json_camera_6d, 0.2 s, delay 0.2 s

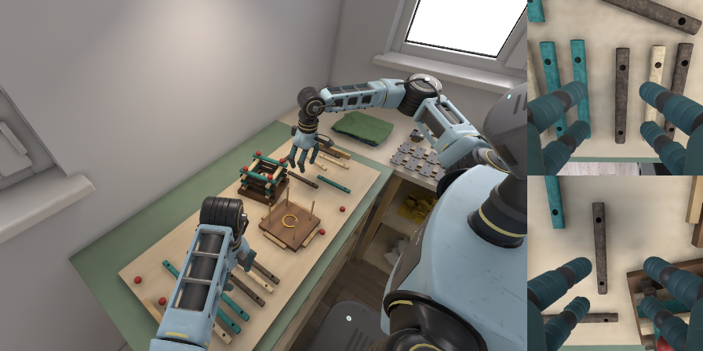R 134 -45 866, 1 73 68, -64 53 -56, 39, tips 19 -25 131, 19 30 131, -19 30 131, -19 -30 131. L -74 234 617, 1 73 68, 64 -53 56, 40, tips 19 26 132, 19 -30 132, -19 -30 132, -19 30 132. Base. Camera 681, -1 -73 -69
{"right": {"position": [0.134, -0.045, 0.866], "rotation": [0.770, 0.432, -0.469, -0.638, 0.530, -0.559], "gripper": 0.039, "thumb": [0.019, -0.025, 0.131], "index": [0.019, 0.030, 0.131], "middle": [-0.019, 0.030, 0.131], "ring": [-0.019, -0.030, 0.131]}, "left": {"position": [-0.074, 0.234, 0.617], "rotation": [-0.770, -0.433, 0.468, 0.637, -0.529, 0.560], "gripper": 0.040, "thumb": [0.019, 0.026, 0.132], "index": [0.019, -0.030, 0.132], "middle": [-0.019, -0.030, 0.132], "ring": [-0.019, 0.030, 0.132]}, "base": [0.000, 0.000, 0.000]}

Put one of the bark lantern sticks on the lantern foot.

{"right": {"position": [0.144, -0.015, 0.911], "rotation": [0.770, 0.433, -0.469, -0.638, 0.531, -0.558], "gripper": 0.018, "thumb": [0.019, -0.016, 0.130], "index": [0.019, 0.015, 0.130], "middle": [-0.019, 0.015, 0.130], "ring": [-0.019, -0.015, 0.130]}, "left": {"position": [-0.067, 0.251, 0.633], "rotation": [-0.770, -0.433, 0.468, 0.638, -0.531, 0.558], "gripper": 0.018, "thumb": [0.019, 0.016, 0.130], "index": [0.019, -0.015, 0.130], "middle": [-0.019, -0.015, 0.130], "ring": [-0.019, 0.015, 0.130]}, "base": [0.000, 0.000, 0.000]}
